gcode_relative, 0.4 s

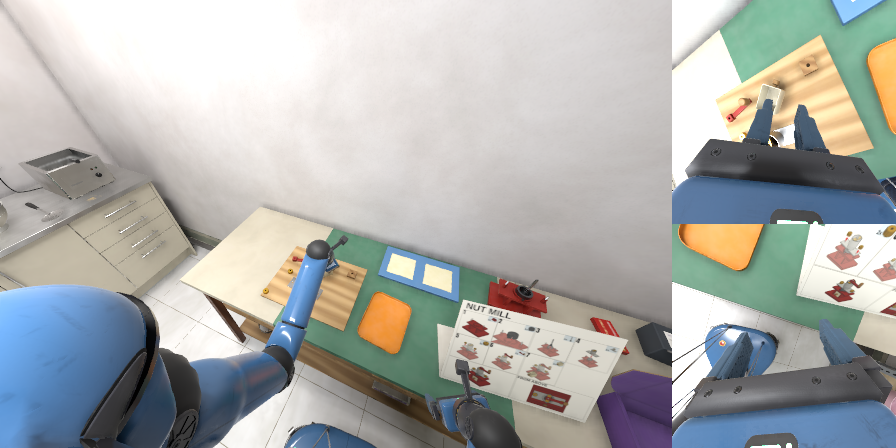R 318 -214 1039, 41 -1 -91, 38 -91 18, 94. L 638 218 1044, 51 0 -86, -60 -71 -36, 32. Base. Camera 109 28 1764, 70 23 -67, 31 -95 0

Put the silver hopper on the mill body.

M100 (base) -20.2 39.3 2.7
